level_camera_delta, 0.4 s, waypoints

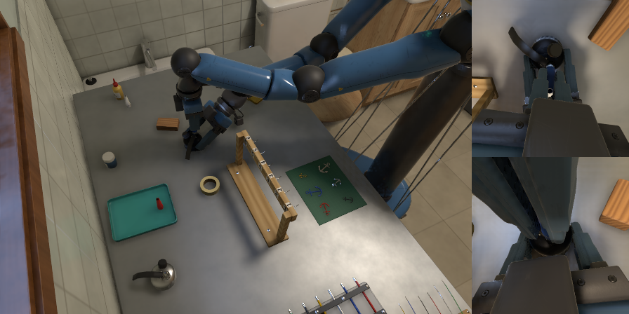R -116 811 665, -68 58 -46, -56 0 83, 59. L -113 748 672, 1 100 0, -25 1 97, 12. Base. Camera 831, 1 81 59, 100 -2 0

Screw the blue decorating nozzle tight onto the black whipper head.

R500500500500500500490 L500500500501572500489 B500500500
